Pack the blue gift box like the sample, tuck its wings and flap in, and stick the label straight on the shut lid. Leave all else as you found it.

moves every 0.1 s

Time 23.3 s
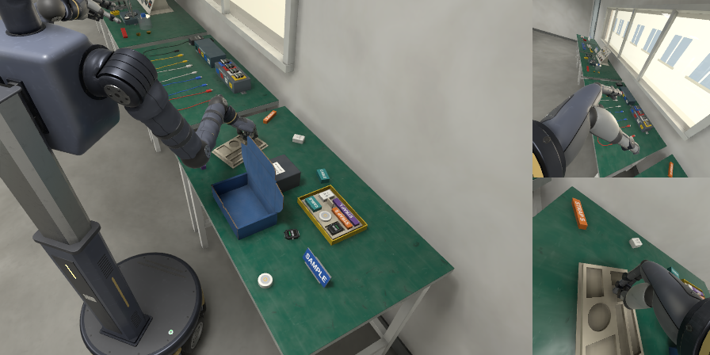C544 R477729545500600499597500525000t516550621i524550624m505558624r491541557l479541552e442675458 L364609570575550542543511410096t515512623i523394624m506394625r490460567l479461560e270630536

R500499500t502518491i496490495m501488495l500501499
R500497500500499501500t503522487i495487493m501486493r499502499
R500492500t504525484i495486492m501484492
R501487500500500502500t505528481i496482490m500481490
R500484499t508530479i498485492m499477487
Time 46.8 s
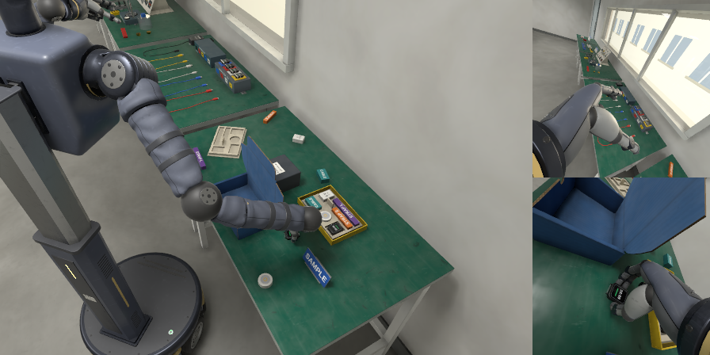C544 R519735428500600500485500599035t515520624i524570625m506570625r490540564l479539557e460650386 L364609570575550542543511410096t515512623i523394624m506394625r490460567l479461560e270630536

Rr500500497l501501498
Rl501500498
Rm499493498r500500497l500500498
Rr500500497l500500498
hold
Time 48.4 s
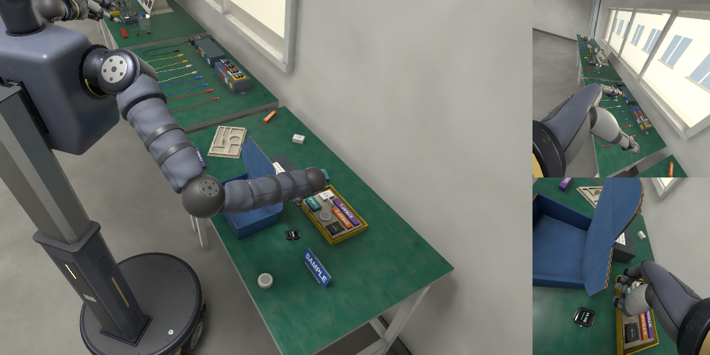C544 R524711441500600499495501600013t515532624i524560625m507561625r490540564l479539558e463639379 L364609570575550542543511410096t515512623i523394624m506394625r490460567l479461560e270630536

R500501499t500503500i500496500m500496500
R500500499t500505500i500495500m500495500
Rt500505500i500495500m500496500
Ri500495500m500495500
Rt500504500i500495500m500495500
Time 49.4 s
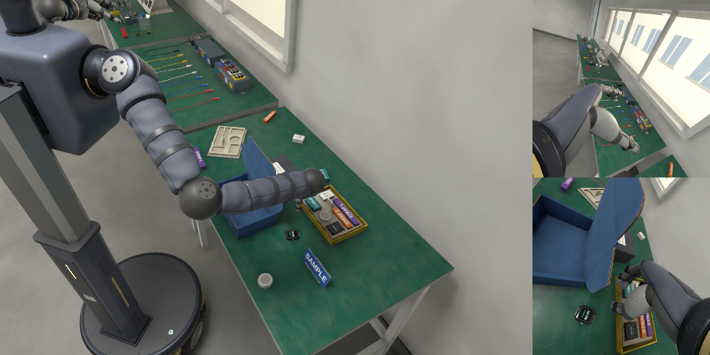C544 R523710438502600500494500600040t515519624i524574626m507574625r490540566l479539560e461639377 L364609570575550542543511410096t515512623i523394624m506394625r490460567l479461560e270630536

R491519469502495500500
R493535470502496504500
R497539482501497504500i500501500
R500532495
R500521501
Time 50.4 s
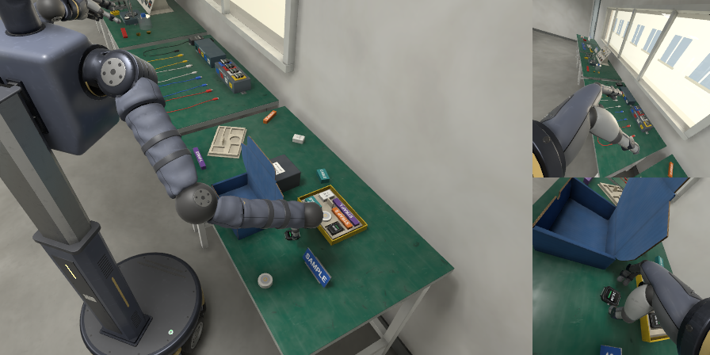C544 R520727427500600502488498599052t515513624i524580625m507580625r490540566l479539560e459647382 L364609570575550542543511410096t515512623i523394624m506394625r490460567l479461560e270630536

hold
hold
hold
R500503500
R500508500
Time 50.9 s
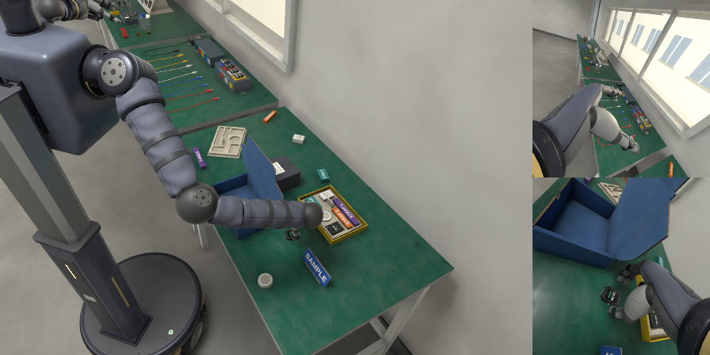C544 R520728427500600502488498599052t515513624i524580625m507580625r490540566l479539560e459648382 L364609570575550542543511410096t515512623i523394624m506394625r490460567l479461560e270630536

R500514500
R500516500
R500514500
R500510500
R500505500
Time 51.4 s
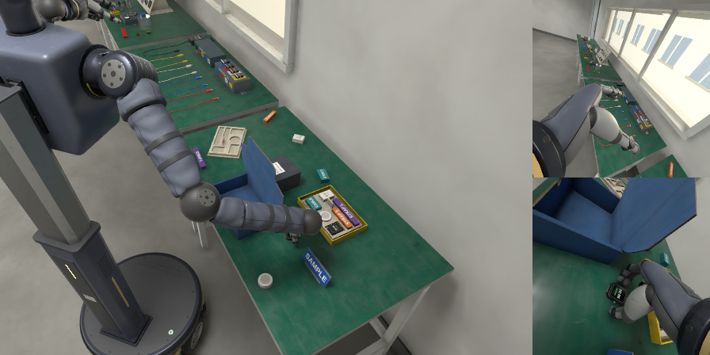C544 R520735427500600502488498599052t515513624i524580625m507580625r490540566l479539560e459651386 L364609570575550542543511410096t515512623i523394624m506394625r490460567l479461560e270630536

R499502500
hold
Rt500505500i500496500m500496500
Ri500495500m500495500
Rt500505500i500495500
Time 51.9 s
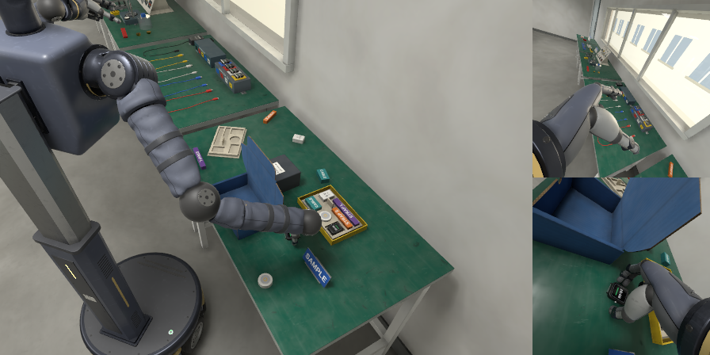C544 R520735427500600502488498599048t515514624i524577625m507577625r490540566l479539560e459651386 L364609570575550542543511410096t515512623i523394624m506394625r490460567l479461560e270630536

Rt500505500i500495500m500495500
Ri500495500m500495500
Rt501505500i500495500m500495500
Rt501500500i500495500m500495500
Ri500495500m500495500
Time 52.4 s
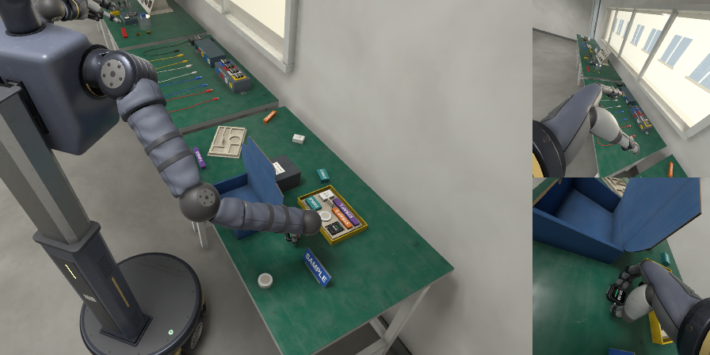C544 R520735427500600502488498599039t514515625i524570625m506570625r490540566l479539560e459651386 L364609570575550542543511410096t515512623i523394624m506394625r490460567l479461560e270630536

Ri500495500m500495500
Ri500495500m500495500
Rt500503500i500499500m499500500
Rt501510499i500498499m500499499r500500499l500500499
Rt501515498i499496499m500496498r500500497l500500497
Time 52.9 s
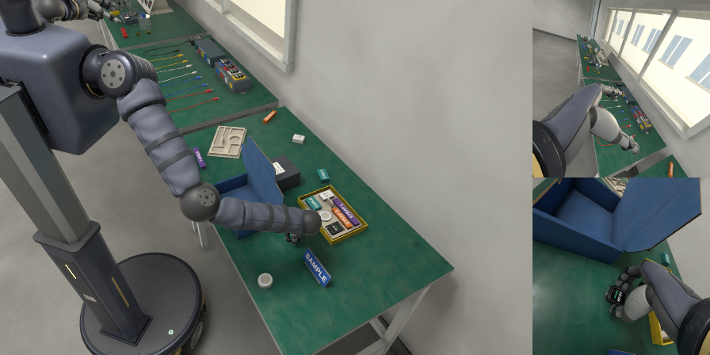C544 R520735427500600502488498599036t515515624i524566625m506567625r490540565l479539559e459651386 L364609570575550542543511410096t515512623i523394624m506394625r490460567l479461560e270630536

Rt501518497i499494498m500494497l501500497
Rr500500497
Ri499492498m499492498r500500497l501501497
hold
Rr500500497l500500498
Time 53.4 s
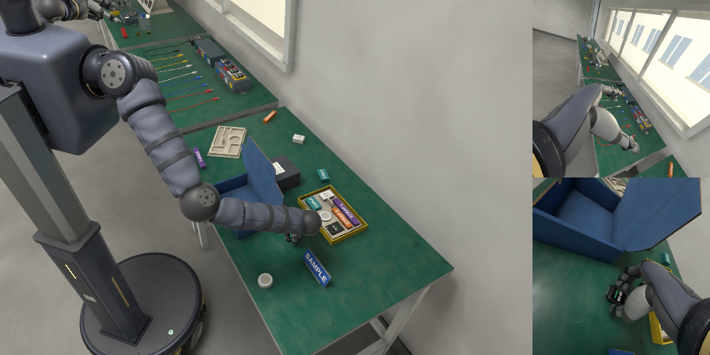C544 R520735427500600502488498599034t515516624i524566625m506566625r490540561l479540555e459651386 L364609570575550542543511410096t515512623i523394624m506394625r490460567l479461560e270630536

Rt502517497r500500497l500500498
hold
hold
R500499500r500501498l500501498
R500497500
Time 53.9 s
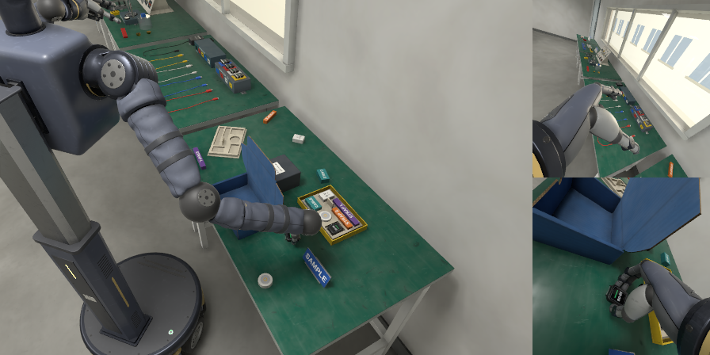C544 R520735427500600502488498599034t515517624i524566625m506566625r490540558l479540552e459651386 L364609570575550542543511410096t515512623i523394624m506394625r490460567l479461560e270630536

R501494500
R500490500t500517497m500493497r499501499l500501499e501493494
R500489500e501491492
R500490500e500493493
R500492501r500502499
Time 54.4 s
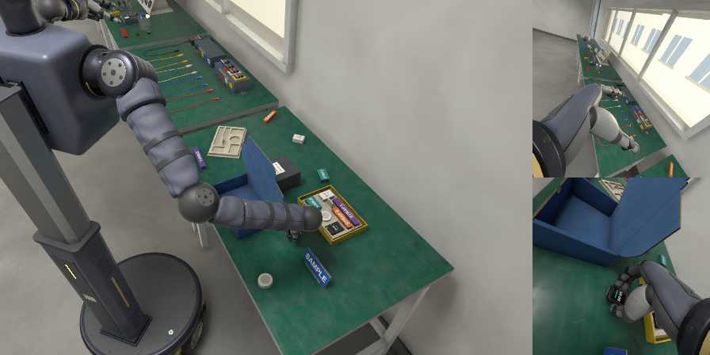C544 R520731427500600502488498599034t514517624i524566625m506566625r490541556l478541551e459648383 L364609570575550542543511410096t515512623i523394624m506394625r490460567l479461560e270630536

R500494500
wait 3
R500500500
hold
hold
R500497500
R500491500t502516498
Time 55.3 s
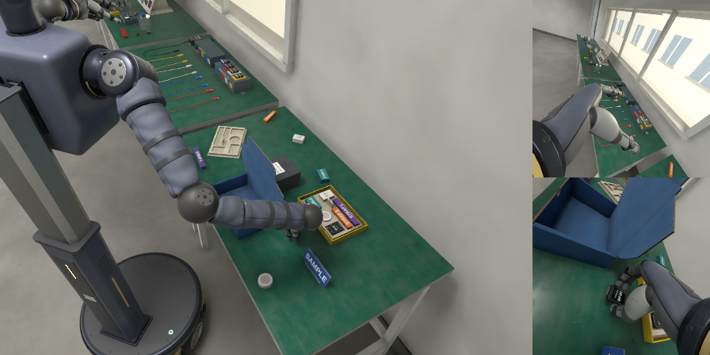C544 R520729427500600502488498599034t514517624i524566625m506566625r490543556l478541551e459647382 L364609570575550542543511410096t515512623i523394624m506394625r490460567l479461560e270630536

R500479500
R501467502
R508462514
R517464529
R525476545
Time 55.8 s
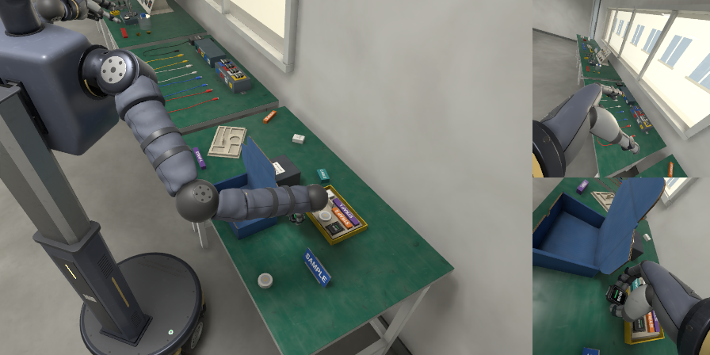C544 R522715431500600502488498599034t515517624i524566625m506566625r490543556l478541551e462641379 L364609570575550542543511410096t515512623i523394624m506394625r490460567l479461560e270630536

R529488556e536497531
R529494561e538498538
R527495562e535499543
R524496562e531501547
R521496563
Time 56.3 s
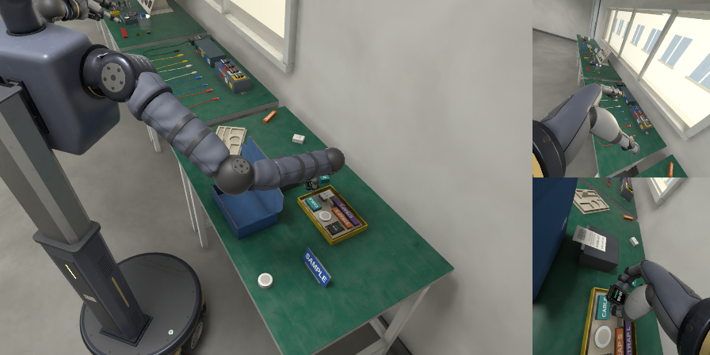C544 R536709461499600502487498599034t515517624i524566625m506566625r490543556l478541551e480640400 L364609570575550542543511410096t515512623i523394624m506394625r490460567l479461560e270630536

R516497564
R510498566500501500500
R504499568
R499498568501501499500
R493498568501501499500
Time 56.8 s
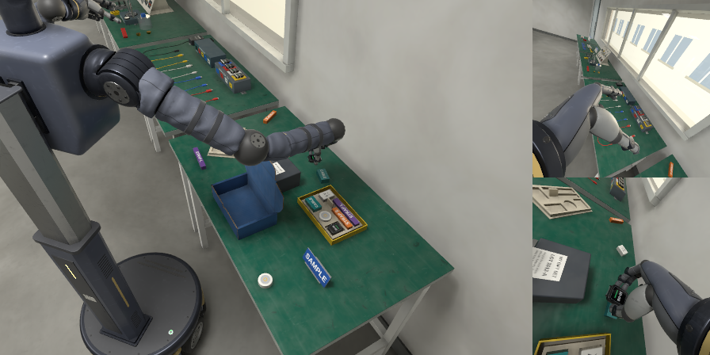C544 R542709499499600501489499599034t515517624i524566625m506566625r490543556l478541551e487644429 L364609570575551542543511410096t515512623i523394624m506394625r490460567l479461560e270630536

R488498567501502499500
R478499564501502499500
R469499559500502499500
R462499555500503499500
R458499552501503499500
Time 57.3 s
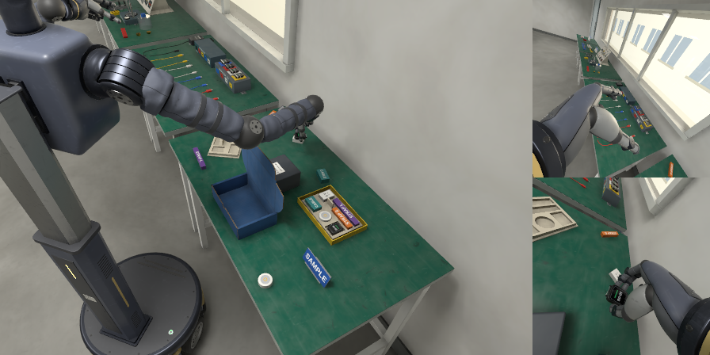C544 R529708532500600501493499600034t515517624i524566625m506566625r490543556l478541551e484647449 L364609570575550542543511410096t515512623i523394624m506394625r490460567l479461560e270630536

R454500548501503499500
R450501545500503499500
R446502540500503500500
R443502536500503500500
R441503531500504500500
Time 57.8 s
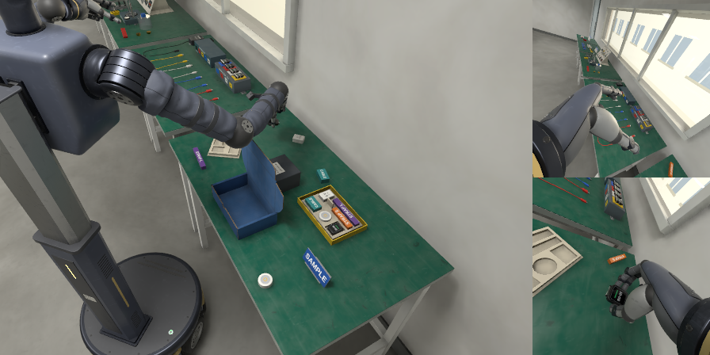C544 R505709554501600501498499600034t515517624i524566625m506566625r490543556l478541551e476654457 L364609570575550542543511410096t515512623i523394624m506394625r490460567l479461560e270630536

R439504529500504499500
R438506527500504499500
R440509524500505499500
R450521519500508499500
R462534513500509499500
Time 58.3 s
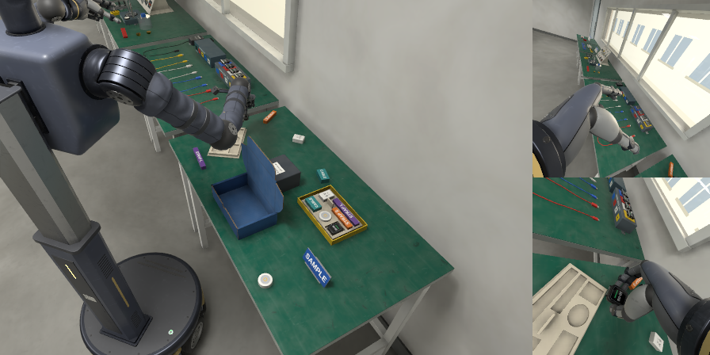C544 R471714569504600501508499600034t515517624i524566625m506566625r490543556l478541551e462662465 L364609570575550542543511410096t515512623i523394624m506394625r490460567l479461560e270630536

R479539506500506499500
R493536501
R501526499500501500500
R501514500
R501504501
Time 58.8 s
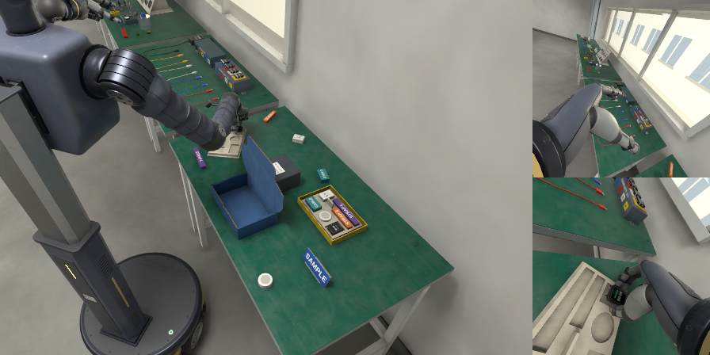C544 R465730570504600500514499599034t515517624i524566625m506566625r490543556l478541551e454666469 L364609570575550542543511410096t515512623i523394624m506394625r490460567l479461560e270630536

hold
Rt500516497
hold
hold
R500500499500499500500
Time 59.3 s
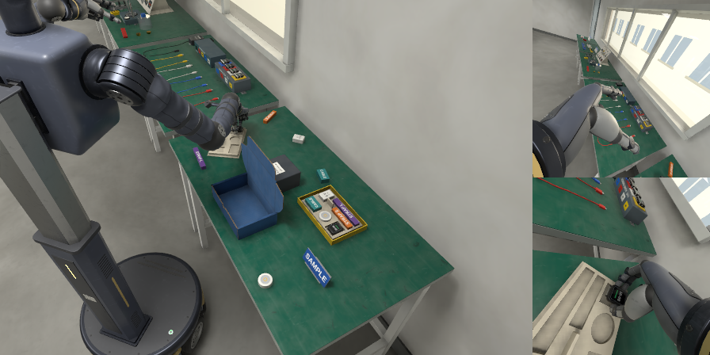C544 R465730571504600500514499599034t514517624i524566625m506566625r490543556l478541551e454666469 L364609570575550542543511410096t515512623i523394624m506394625r490460567l479461560e270630536

hold
R499500499500499501500
R499500499501499501500
hold
R500501500500499500500
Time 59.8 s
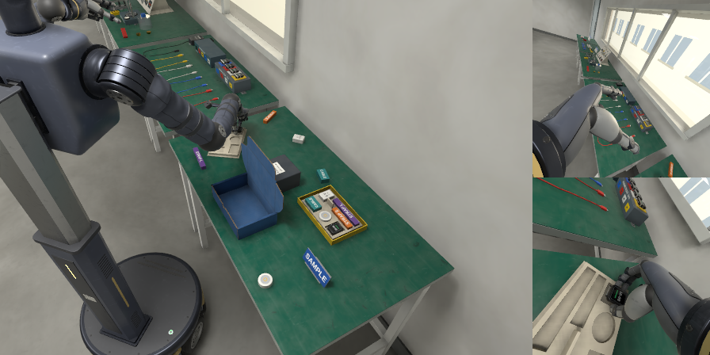C544 R465731570503600501512499599034t514517624i524566625m506566625r490543556l478541551e455666468 L364609570575550542543511410096t515512623i523394624m506394625r490460567l479461560e270630536

hold
R500502500
R500502500
hold
hold
R500501500t501512498i499494498m500494498
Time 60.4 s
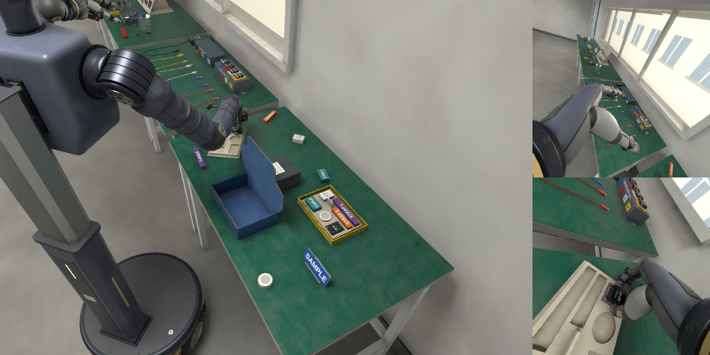C544 R465731570503600501511499599034t514517624i524566625m506566625r490543556l478541551e454666468 L364609570575550542543511410096t515512623i523394624m506394625r490460567l479461560e270630536

Rt500504500i500498500m500498500
R500500500t500499500i500501500m500501500
Rt500498500i500502500m500502500
Rt500497500i500504500m500503500
Rt500496500i500505500m500504500
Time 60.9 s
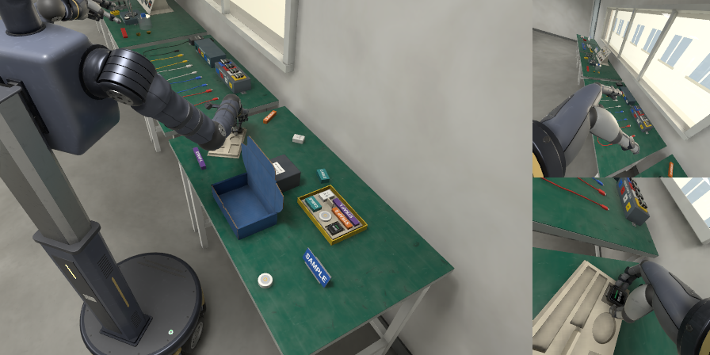C544 R465732570503600501511499599039t514514624i524568625m506568625r490543556l478541551e454666469 L364609570575550542543511410096t515512623i523394624m506394625r490460567l479461560e270630536

Rt501496500i500510500m500510500r500498504l500500503
Rt501501500l500499503
Rt501504500r500498507l501498506
Rl500499503
Rr500500504
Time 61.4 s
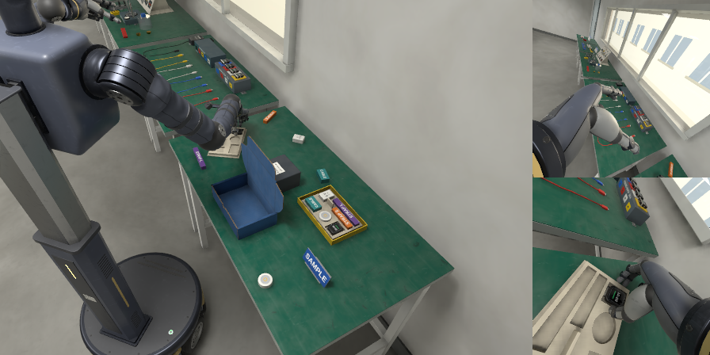C544 R465732570503600501511499599049t515514624i524578625m506578625r490541562l478540556e454666469 L364609570575550542543511410096t515512623i523394624m506394625r490460567l479461560e270630536

Rr500500502l500500502
Rr500500502
Rr500500502
Rl501500502
R500499500
R500496500
R500492499t500504500i500496500m500495500
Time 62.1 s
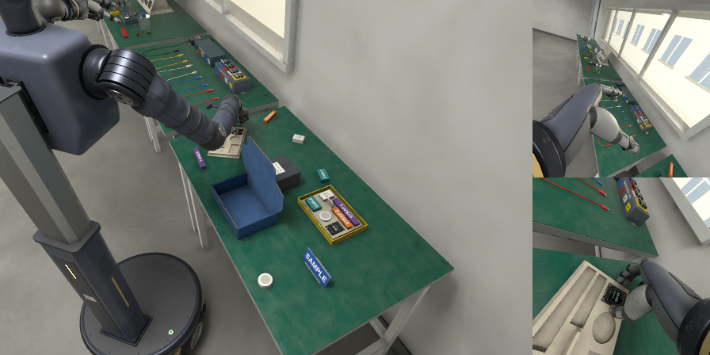C544 R465731570503600501511499599048t515515624i524578625m506578625r490541566l479540559e455665468 L364609570575550542543511410096t515512623i523394624m506394625r490460567l479461560e270630536

R500481499t500505500i500495500e508498494
R497472497502502500500t500505500i500495500m500495500e510500489
R487470484508509501500i500499500m500499500e501513467
R477474469515517502500i500499500m500499500l500499500
R471481461521521503500t500503499i500497499m500497499
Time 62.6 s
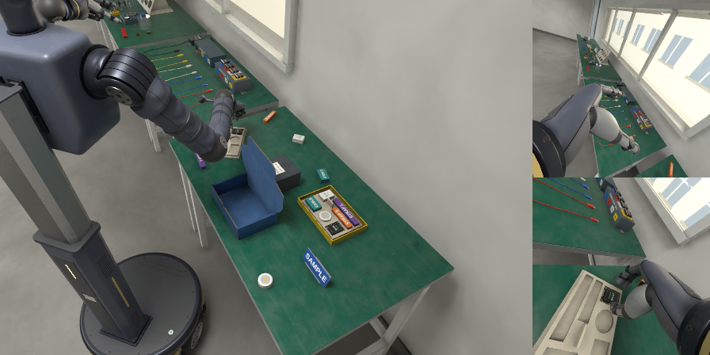C544 R462720566503600508520491598038t515520624i524573625m506573625r490541566l479540559e455671455 L364609571575551542543511410096t515512623i523394624m506394625r490460567l479461560e270630536

R470489459524523505500t500501500i500499500m500499500
R468496456518525509500e436524441
R467500454510527514500e444513452
R467501456499528517500e462505469
R468502459490527517500e477502486
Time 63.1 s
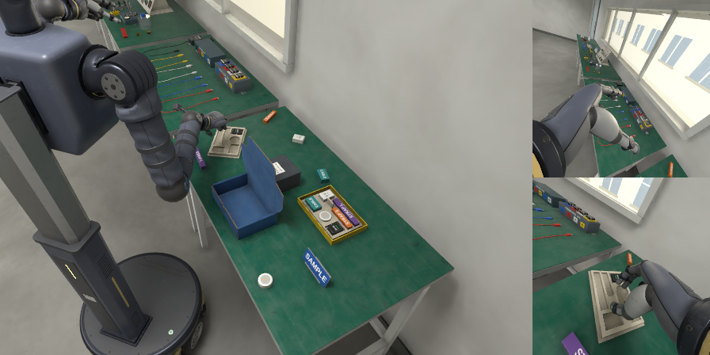C544 R445715544498593536563473573036t515521624i524572625m506572625r490541566l479539559e429681427 L364609570575550542543511410096t515512623i523394624m506394625r490460567l479461560e270630536

R467506459487528515500e486501494
R466511458488528512500e492500494
R474518469492520508500e504499496
R485525483497510503500e515498498
R495523493499503501500e517498501
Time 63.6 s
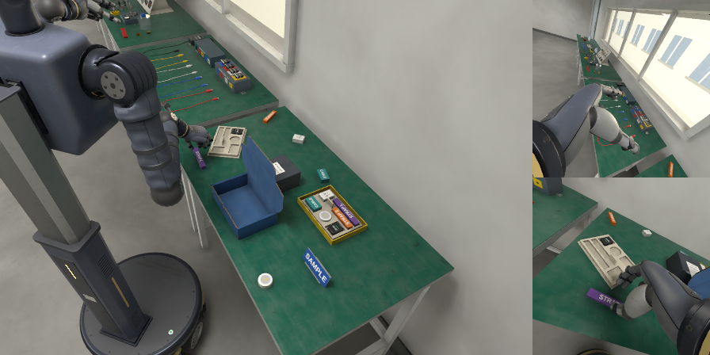C544 R430720525490597523591499541036t515521624i524572625m506572625r490541566l479539559e428680424 L363609570575550542543511410096t515512623i523394624m506394625r490460567l479461560e270630536

R499514498e513499502
R500506500e507499502
hold
hold
hold
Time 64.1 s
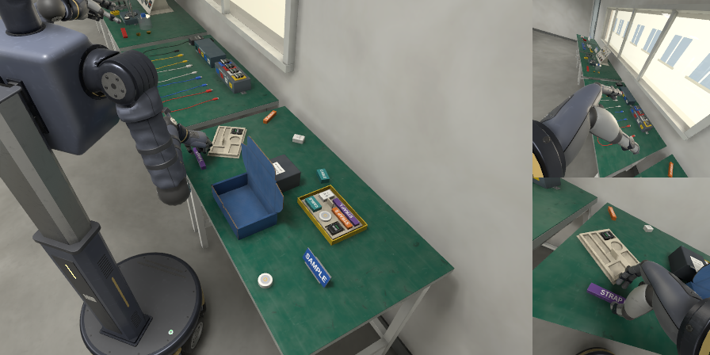C544 R429726524490597522592500540036t515521624i524572625m506572625r490541566l479539559e432680424 L364609570575550542543511410096t515512623i523394624m506394625r490460567l479461560e270630536

hold
hold
R500504500
R500509500
R500514499
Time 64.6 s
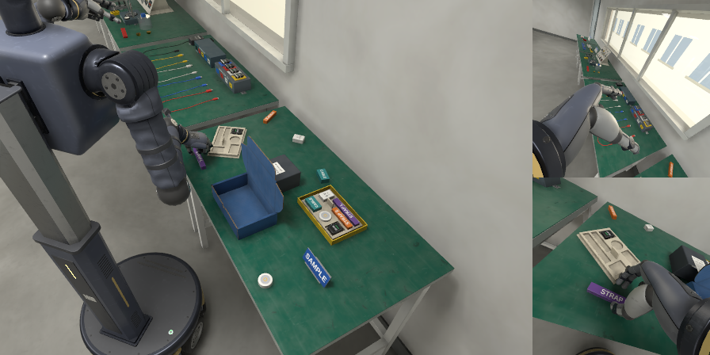C544 R429728524490597522592500540036t515521624i524572625m506572625r490541566l479539559e431680424 L364609570575550542543511410096t515512623i523394624m506394625r490460567l479461560e270630536

R500517499
R500515500
R499511500
hold
hold
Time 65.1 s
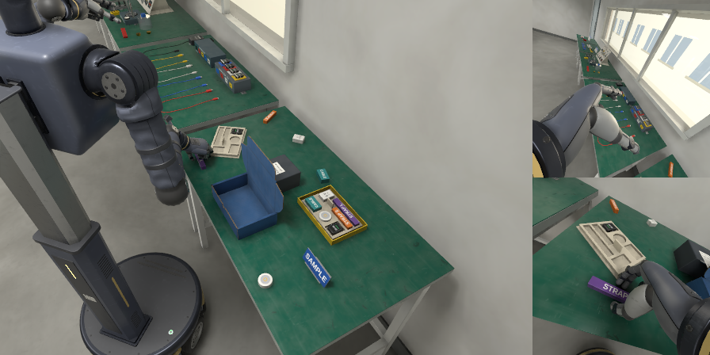C544 R429734524490597522592500540036t515521624i524572625m506572625r490541566l479539559e430680424 L364609570575550542543511410096t515512623i523394624m506394625r490460567l479461560e270630536

R500500500500501500500
Rt500505500i500495500m500495500
hold
Rt500505500i500495500m500495500
Rt500505500i500495500m500495500
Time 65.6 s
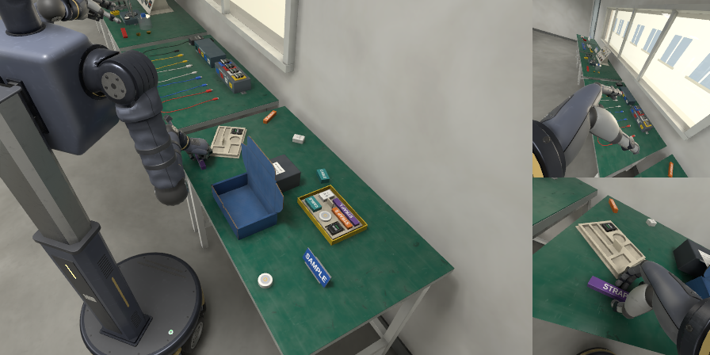C544 R429734524491597522592500539027t515525624i524568625m506568625r490541566l479539559e430680424 L364609570575550542543511410096t515512623i523394624m506394625r490460567l479461560e270630536

Rt500504500i500495500m500495500
Rt500504500i500495500m500495500
Rt500504500i500495500m500494500
Rt500499500i500494500m500499500
Rt500503499i500499499m500498499
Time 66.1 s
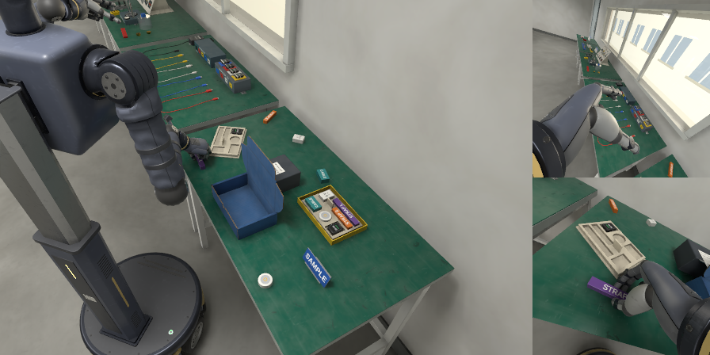C544 R429734524490597522592500539017t515529625i524561626m506561626r490541566l479539559e430680424 L364609570575550542543511410096t515512623i523394624m506394625r490460567l479461560e270630536

R500500500t500508498i499498499m500497498r500500499l500501499
Rt501513496i499497498m500495497r500500497l501500497
Rt501513497i499495499
Rt501512497i499494498m500494498r500500497l501500497
Rr500500497l501500497
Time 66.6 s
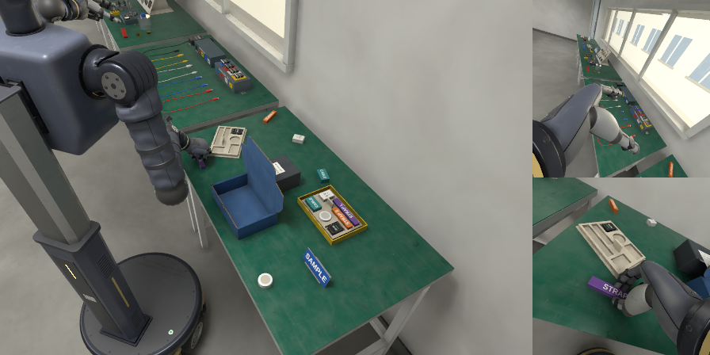C544 R429734524490597522592500539015t515531624i524562626m507561625r490540563l479539556e430680424 L364609570575550542543511410096t515512623i523394624m506394625r490460567l479461560e270630536

hold
Rr500500497l500500498
hold
Rr500501497l500501498
hold
R500498500
